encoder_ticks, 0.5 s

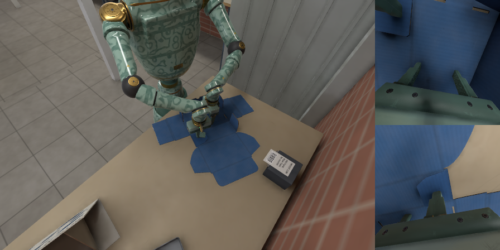R joints 69 17 -93 68 94 -84 91, 500 -98 20, 0 0 -100, -19 -98 0, 0. L joints 55 12 -79 80 83 -97 -8, 427 18 15, -1 -7 -100, -98 21 0, 79. Torso joints 387. Base. Camera 917 -411 836, -50 30 -81, 54 84 -2
2828,2242,990,2825,3120,1087,3078,0,2669,2189,1149,2953,2995,946,1959,79,387,0,0,2048

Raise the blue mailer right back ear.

2834,2271,987,2865,3126,1075,3093,0,2659,2175,1145,2946,2984,957,1964,79,387,0,0,2048
